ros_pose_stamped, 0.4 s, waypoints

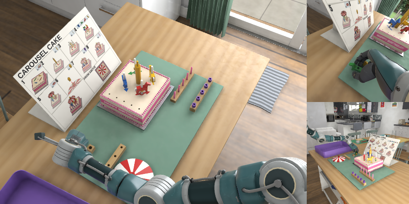R 436 -726 43, 31 -22 -93, -75 -66 -9, 26, tips 15 27 125, 24 67 126, 6 68 126, -10 40 66, -22 39 60. Base. Camera 428 -89 1143, -28 -49 -82, -87 49 0
pose: {position: {x: 0.4357, y: -0.7257, z: 0.0426}, orientation: {x: 0.890, y: -0.412, z: 0.190, w: 0.037}}
gripper: {position: 0.0259}
thumb: {thumb_x: 0.0149, thumb_y: 0.0267, thumb_z: 0.1246}
index: {index_x: 0.0239, index_y: 0.0673, index_z: 0.1255}
middle: {middle_x: 0.0059, middle_y: 0.0678, middle_z: 0.1256}
ring: {ring_x: -0.0101, ring_y: 0.0400, ring_z: 0.0660}
little: {little_x: -0.0216, little_y: 0.0386, little_z: 0.0600}
base: {forward: 0.0000, left: 0.0000, turn_left: 0.000}

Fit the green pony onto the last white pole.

pose: {position: {x: 0.4364, y: -0.7267, z: 0.0422}, orientation: {x: 0.891, y: -0.412, z: 0.190, w: 0.037}}
gripper: {position: 0.0111}
thumb: {thumb_x: 0.0150, thumb_y: 0.0346, thumb_z: 0.1246}
index: {index_x: 0.0239, index_y: 0.0588, index_z: 0.1256}
middle: {middle_x: 0.0059, middle_y: 0.0592, middle_z: 0.1257}
ring: {ring_x: -0.0102, ring_y: 0.0399, ring_z: 0.0659}
little: {little_x: -0.0214, little_y: 0.0386, little_z: 0.0600}
base: {forward: -0.0005, left: -0.0003, turn_left: 0.000}
